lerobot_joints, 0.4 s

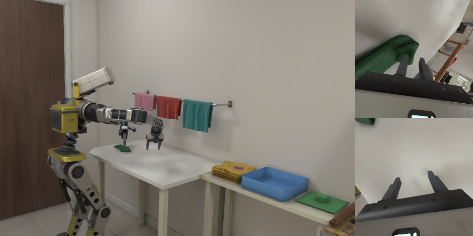R joints 102 74 -117 107 105 -54 -41, 428 -292 95, 17 39 -91, 91 -42 0, 71. L joints 61 32 -73 78 114 -78 4, 425 49 63, -39 -64 -67, -35 -57 74, 28. Torso joints 399. Base. Camera -915 -1939 649, 68 72 -16, 73 -68 4
{"right_j1.pos": 102.1, "right_j2.pos": 74.3, "right_j3.pos": -117.4, "right_j4.pos": 107.1, "right_j5.pos": 105.3, "right_j6.pos": -53.8, "right_j7.pos": -40.6, "right_grip.pos": 64, "left_j1.pos": 61.2, "left_j2.pos": 31.9, "left_j3.pos": -72.9, "left_j4.pos": 77.8, "left_j5.pos": 114.2, "left_j6.pos": -78.5, "left_j7.pos": 4.5, "left_grip.pos": 25, "t1.pos": 398.9, "forward.pos": 0.0, "left.pos": 0.0, "turn_left.pos": 0.0}

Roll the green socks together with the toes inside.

{"right_j1.pos": 102.1, "right_j2.pos": 74.2, "right_j3.pos": -117.4, "right_j4.pos": 107.1, "right_j5.pos": 105.3, "right_j6.pos": -53.8, "right_j7.pos": -40.6, "right_grip.pos": 64, "left_j1.pos": 63.0, "left_j2.pos": 33.2, "left_j3.pos": -71.5, "left_j4.pos": 77.4, "left_j5.pos": 115.5, "left_j6.pos": -81.4, "left_j7.pos": 4.5, "left_grip.pos": 25, "t1.pos": 398.9, "forward.pos": -0.2, "left.pos": 0.0, "turn_left.pos": 0.0}
